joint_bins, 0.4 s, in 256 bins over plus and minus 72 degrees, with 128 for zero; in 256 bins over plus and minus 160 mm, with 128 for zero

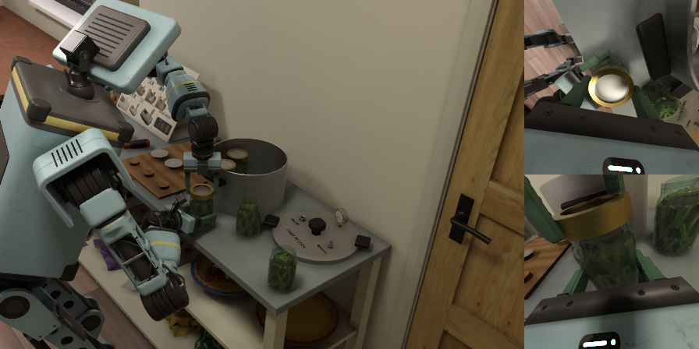R joints 48 26 -79 116 -44 -59 -101, 445 8 44, 90 39 -20, 39 -92 -2, 75. L joints 133 9 -118 101 106 -63 152, 438 7 129, 1 0 -100, 94 -35 1, 73. Torso joints 435. Base. Camera -151 -1441 1082, 42 76 -49, 89 -44 7

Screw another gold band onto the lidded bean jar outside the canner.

128 128 128 128 128 128 128 160 124 130 132 128 124 124 78 148 127 128 128 128
